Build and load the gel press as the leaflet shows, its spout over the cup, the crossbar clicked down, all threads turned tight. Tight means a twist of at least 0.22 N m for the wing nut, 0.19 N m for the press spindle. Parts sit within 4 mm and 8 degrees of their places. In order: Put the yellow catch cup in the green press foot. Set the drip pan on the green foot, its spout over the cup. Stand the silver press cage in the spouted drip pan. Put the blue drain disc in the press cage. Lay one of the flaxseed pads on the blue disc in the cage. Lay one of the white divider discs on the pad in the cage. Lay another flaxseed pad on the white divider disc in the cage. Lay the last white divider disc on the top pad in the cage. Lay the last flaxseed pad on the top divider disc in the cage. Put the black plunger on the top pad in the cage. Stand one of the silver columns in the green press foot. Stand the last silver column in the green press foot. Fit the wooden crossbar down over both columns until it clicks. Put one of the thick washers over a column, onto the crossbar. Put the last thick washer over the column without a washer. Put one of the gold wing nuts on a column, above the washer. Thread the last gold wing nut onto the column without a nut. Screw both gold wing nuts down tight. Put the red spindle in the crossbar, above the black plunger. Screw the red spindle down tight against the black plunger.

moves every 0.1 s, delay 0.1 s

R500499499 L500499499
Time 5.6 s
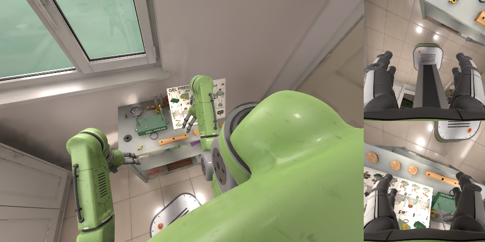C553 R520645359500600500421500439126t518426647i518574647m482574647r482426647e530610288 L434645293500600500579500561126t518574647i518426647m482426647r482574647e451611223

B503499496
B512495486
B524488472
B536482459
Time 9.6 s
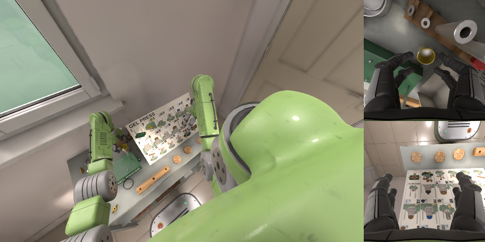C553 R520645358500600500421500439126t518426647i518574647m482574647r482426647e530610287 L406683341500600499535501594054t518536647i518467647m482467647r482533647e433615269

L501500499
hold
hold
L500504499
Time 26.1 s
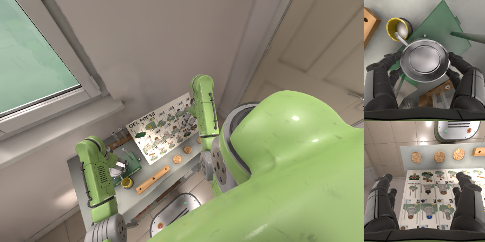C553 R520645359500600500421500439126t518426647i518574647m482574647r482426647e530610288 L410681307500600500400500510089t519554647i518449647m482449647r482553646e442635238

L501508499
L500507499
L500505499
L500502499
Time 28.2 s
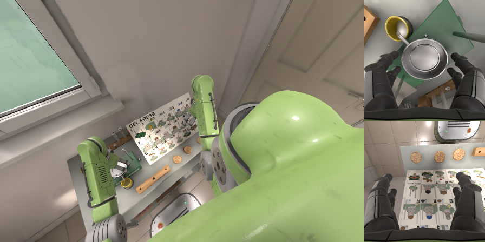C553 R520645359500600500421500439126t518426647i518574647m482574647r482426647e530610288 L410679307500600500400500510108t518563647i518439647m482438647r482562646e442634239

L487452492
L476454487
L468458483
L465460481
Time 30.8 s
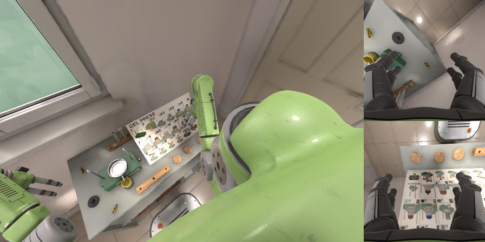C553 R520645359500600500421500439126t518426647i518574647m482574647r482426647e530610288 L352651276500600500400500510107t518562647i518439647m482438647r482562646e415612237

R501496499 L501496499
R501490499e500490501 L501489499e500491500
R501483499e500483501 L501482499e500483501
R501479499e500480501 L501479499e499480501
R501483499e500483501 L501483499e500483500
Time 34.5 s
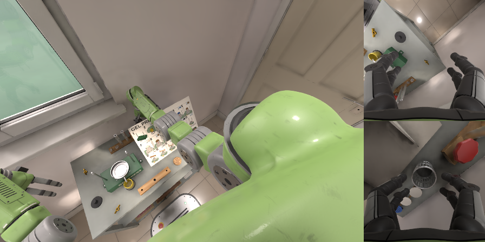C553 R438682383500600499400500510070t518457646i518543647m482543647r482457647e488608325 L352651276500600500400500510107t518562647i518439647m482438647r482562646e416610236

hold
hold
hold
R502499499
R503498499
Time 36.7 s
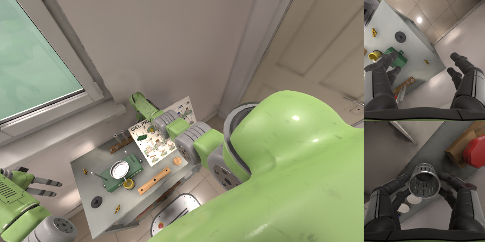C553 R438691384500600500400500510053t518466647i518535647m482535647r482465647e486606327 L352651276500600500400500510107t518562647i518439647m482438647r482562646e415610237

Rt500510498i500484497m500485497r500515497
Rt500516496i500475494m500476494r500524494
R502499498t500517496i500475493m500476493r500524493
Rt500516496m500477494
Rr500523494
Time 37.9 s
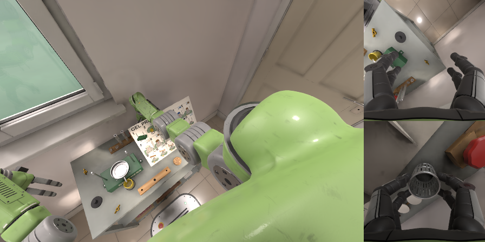C553 R438691383500600500400500510050t519467646i518533646m482532646r482467646e487607327 L352651276500600500400500510107t518562647i518439647m482438647r482562646e415610237

R502488499
R502475499
R502460499
R502450498
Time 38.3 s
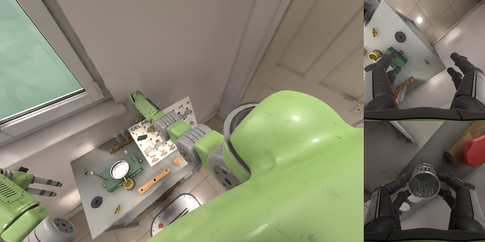C553 R438685383500600500400500510050t519467646i518533646m482532646r482467646e489609325 L352651276500600500400500510107t518562647i518439647m482438647r482562646e416610236

R501443498
R499442497
R496444492
R493447486
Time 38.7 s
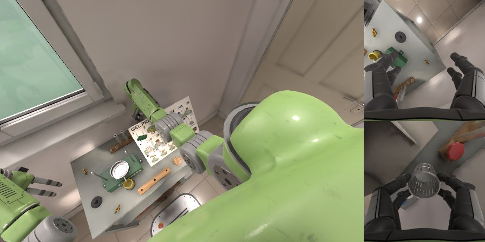C553 R438660382499600500400499510050t519467646i518533646m482532646r482467646e489605323 L352651276500600500400500510107t518562647i518439647m482438647r482562646e415610237

R489448480
R486450475
R485451473
R485452473
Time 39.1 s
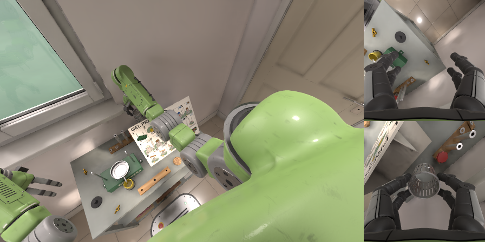C553 R433643374499600500400499510050t519467646i518533646m482532646r482467646e486597320 L352651276500600500400500510107t518562647i518439647m482438647r482562646e415610236

R484454471
R482458468
R479467461
R477477456
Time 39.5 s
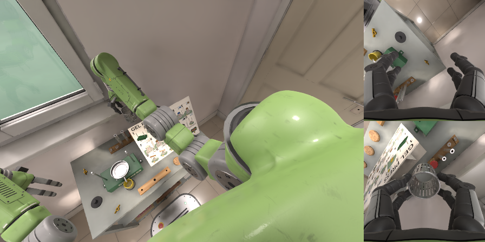C553 R426625362500600500400500510050t519467646i518533646m482532646r482467646e482587314 L352651276500600500400500510107t518562647i518439647m482438647r482562646e415610237

R477490452
R477500451
R479513454500500500500
R482525458
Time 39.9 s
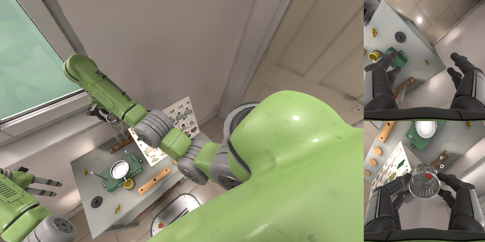C553 R414623341500600500400500510050t519467646i518533646m482532646r482467646e477588305 L352651276500600500400500510107t518562647i518439647m482438647r482562646e416610237

R487535463
R490541467
R492544469
R493544469
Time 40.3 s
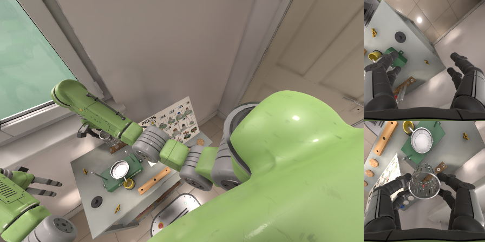C553 R409638328500600500400500510050t519467646i518533646m482532646r482467646e476603298 L352651276500600500400500510107t518562647i518439647m482438647r482562646e416610237

R495544468
R497544467
R502543468
R507542469
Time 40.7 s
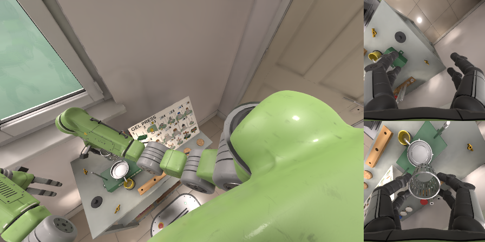C553 R407658314500600500400500510050t519467646i518533646m482532646r482467646e478616291 L353651276500600500400500510107t518562647i518439647m482438647r482562646e416610237

R511535476
R512526484
R509514493
Ri501477494m501478494r501523494
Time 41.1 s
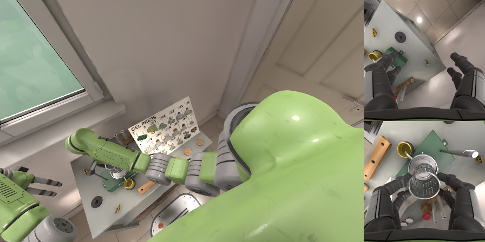C553 R411670307500600500400500510050t519467646i518533646m482532646r482467646e484624286 L352651276500600500400500510107t518562647i518439647m482438647r482562646e415610237

R501499500i501477494m501478494r501523494
Ri501477494m501478494r501523494
Ri501477494m501478494r501523494
Ri501477494m501478494r501523494
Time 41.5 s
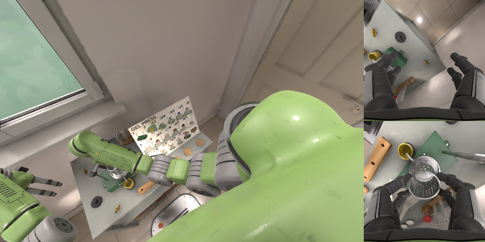C553 R411670306500600500400500510050t519467646i518533646m482532646r482467646e484624286 L352651276500600500400500510107t518562647i518439647m482438647r482562646e416610237

Ri501477494m501478494r501523494
Ri501477493m501478494r501523494
R501499501t499516496i501477493m501478494r501523494
Ri501477494m501478494r501523494
Ri501477494m501478494r501523494
Ri502477494m502478494r502523494
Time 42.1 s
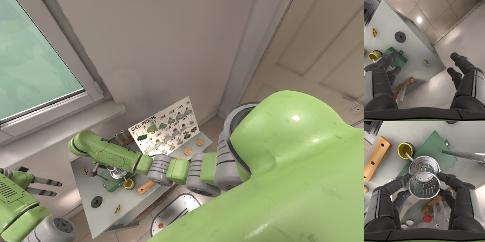C553 R411670307500600500400500510050t519467646i518533646m482532646r482467646e484624287 L352651276500600500400500510107t518562647i518439647m482438647r482562646e416610237

R502501499499500499500i502477494m502478494r502523494
R501505500497500498500i502477494m502478494r502523494
R500508501495500497500i502477494m502478494r502523494
R499509502494500496500i502477494m502478494r502523494
R499508503495500496500i502477494m502478494r502523494
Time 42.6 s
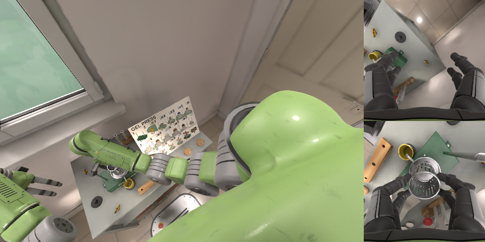C553 R410673307504600495401504510050t519467646i518533646m482532646r482467646e481622289 L352651276500600500400500510107t518562647i518439647m482438647r482562646e415610237

R500506502496500497500i502477494m502478494r502523494
R501504501i502477494m502478494r502523494
R501502501i502477494m502478494r502523494
R501500501i502477494m502478494r502523494
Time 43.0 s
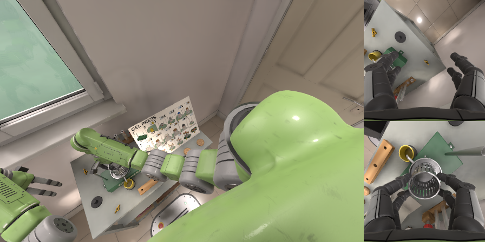C553 R410676307508599491401509509050t519467646i518533646m482532646r482467646e479621290 L353651276500600500400500510107t518562647i518439647m482438647r482562646e416610237

R500499502i502477494m502478494r502523494
R500500501502500501500i502477494m502478494r502523494
R501501500504500503500i502477494m502478494r502523494
R504502497505500504500i502477494m502478494r502523494
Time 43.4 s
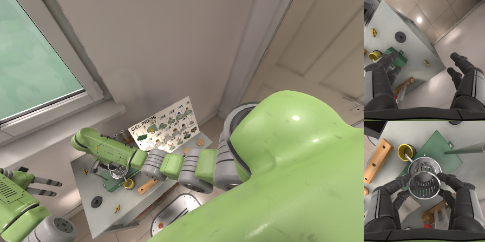C553 R410677308506600493401507510050t519467646i518533646m482532646r482467646e480622289 L353651276500600500400500510107t518562647i518439647m482438647r482562646e416610237

R505502495506500505500i502477494m502478494r502523494
R505502495505500505500i502477494m502478494r502523494
R505502496503500503500i502477494m502478494r502523494
Ri502477494m502478494r502523494
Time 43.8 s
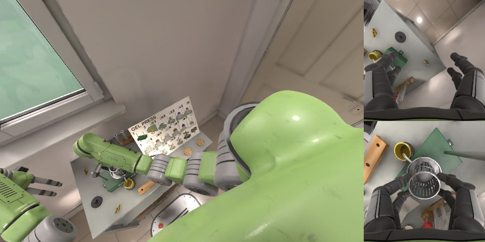C553 R410678307500600499400500510050t519467646i518533646m482532646r482467646e485626287 L352651276500600500400500510107t518562647i518439647m482438647r482562646e415610237

Ri502477494m502478494r502523494
Ri502477494m502478494r502523494
Ri502477494m502478494r502523494
Ri502477494m502478494r502523494
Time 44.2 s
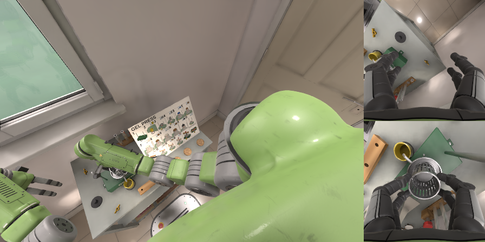C553 R411678307500600500400500510050t519467646i518533646m482532646r482467646e485626286 L352651276500600500400500510107t518562647i518439647m482438647r482562646e415610237

Ri502477494m502478494r502523494
R503499500i502477494m502478494r502523494
Ri502477494m502478494r502523494
Ri502477494m502478494r502523494
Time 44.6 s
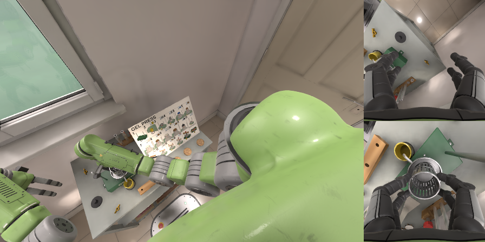C553 R411678307500600500400500510050t519467646i518533646m482532646r482467646e485626286 L352651276500600500400500510107t518562647i518439647m482438647r482562646e415610237

Ri502477494m502478494r502523494
Ri502477494m502478494r502523494
Ri502477494m502478494r502523494
Rt500508499i501488498m501488498r501512498
Rt500499500i500499500m500499500r500501500
R501498500i500501500m500501500r500499500
Rt500499500i500501500m500501500r500499500
R501498500t500498500i500502500m500502500r500499500
Rt500498500i500502500m500502500r500498500
Rt500494500i500506500m500507500r500494500
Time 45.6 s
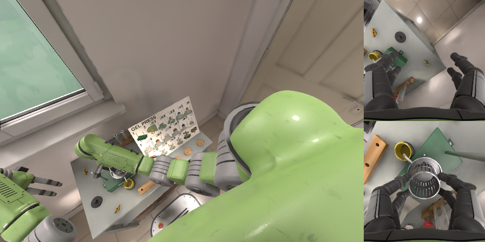C553 R411677307500600500400500510056t519464646i518536647m482535646r482464646e485626286 L352651276500600500400500510107t518562647i518439647m482438647r482562646e415610237

Rm500506500r500494500
Ri500504500m500504500r500496500
R502496500 L500497501
R502487500 L495493504
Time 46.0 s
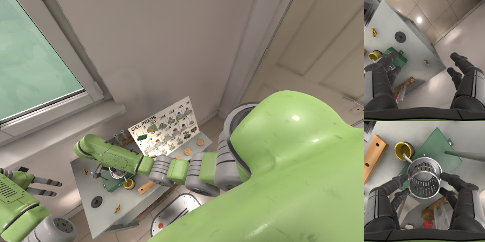C553 R411677307500600500400500510066t519459646i518541647m482541646r482459646e485626286 L352651276500600500400500510107t518562647i518439647m482438647r482562646e415610237

R501475500 L490489507
R501461500 L486486509
R501451499 L487486508
R501446499 L493491505
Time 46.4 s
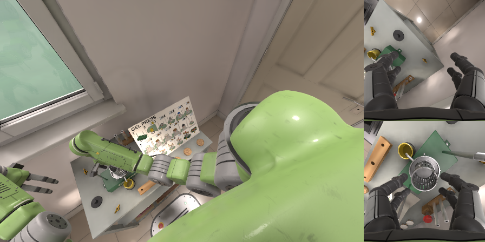C553 R411665307500600500400500510066t519459646i518541647m482541646r482459646e483621287 L348647279500600500400501510107t518562647i518439647m482438647r482562646e410605240

R502448499 L499496501
R502456499
R502468499
R502484500
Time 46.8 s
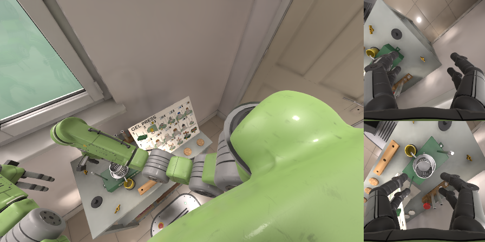C553 R411646307500600500400500510066t519459646i518541647m482541646r482459646e481611287 L346645280500600500400500510107t518562647i518439647m482438647r482562646e409605241

R502495501
hold
hold
hold
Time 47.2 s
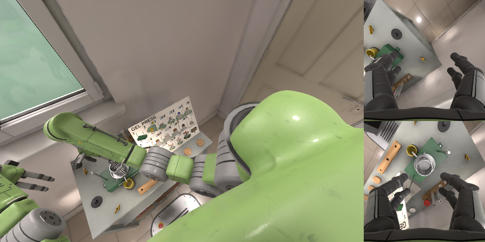C553 R411644307500600500400500510066t519459646i518541647m482541646r482459646e481609288 L346645280500600500400500510107t518562647i518439647m482438647r482562646e409605241

R502499499
hold
L503498500
hold
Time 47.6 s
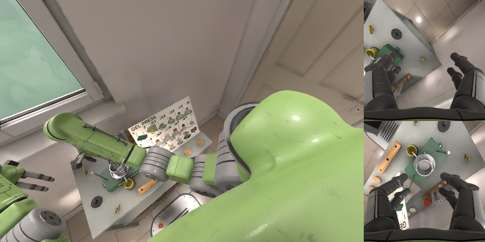C553 R411644307500600500400500510066t519459646i518541647m482541646r482459646e481609288 L346645280500600500400500510107t518562647i518439647m482438647r482562646e409605241

hold
hold
B500499500
B500494500
B499484500
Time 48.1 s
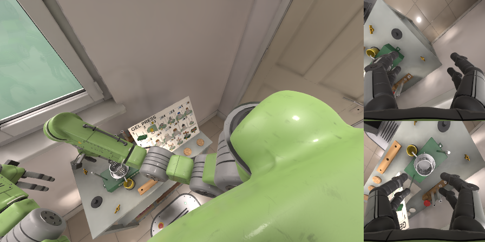C553 R411644307500600500400500510066t519459646i518541647m482541646r482459646e481609288 L347645280500600500400500510107t518562647i518439647m482438647r482562646e410605241

B497473500
B496464500
L506496502 B496455499
B495447499
